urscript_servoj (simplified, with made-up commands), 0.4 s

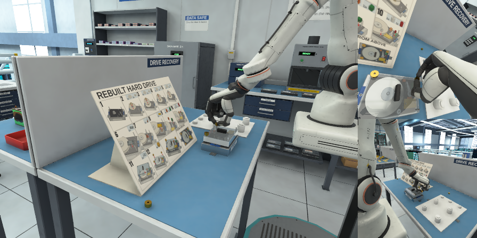R joints -36 10 137 -84 39 113, 488 176 55, 3 -1 -100, 92 -39 3, 1, tips 25 50 154, 26 83 156, 9 61 101, -14 57 90, -30 56 81. Torso joints 590. Base. Camera 218 1053 369, 45 -84 -31, -88 -48 4
servoj([-0.6299, 0.1794, 2.3877, -1.4685, 0.6857, 1.9808])
rq_move(254)
set_thumb([0.025, 0.050, 0.154])
set_index([0.026, 0.083, 0.156])
set_middle([0.009, 0.061, 0.101])
set_ring([-0.014, 0.057, 0.090])
set_little([-0.030, 0.056, 0.081])
set_torso([0.590])
set_base([0.000, 0.000, 0.0000])

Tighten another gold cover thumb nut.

servoj([-0.7011, 0.3916, 2.0692, -1.0994, 1.2408, 2.0383])
set_thumb([0.027, 0.069, 0.145])
set_index([0.029, 0.066, 0.146])
set_middle([0.009, 0.061, 0.095])
set_ring([-0.014, 0.058, 0.084])
set_little([-0.030, 0.058, 0.076])
